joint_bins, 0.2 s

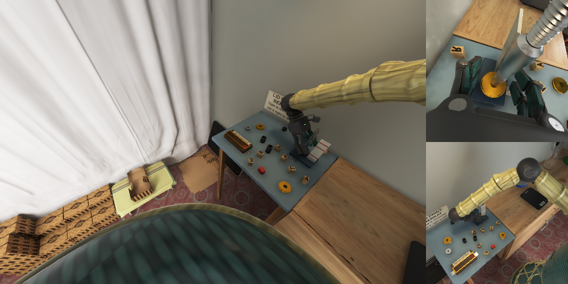R joints 119 -7 38 80 -57 -93 -19, 751 6 73, -14 -69 -70, -98 20 0, 68. Torso joints 552. Camera 110 52 599, 51 45 -74, 66 -75 0

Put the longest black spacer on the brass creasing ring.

128 123 129 121 131 124 126 156 128
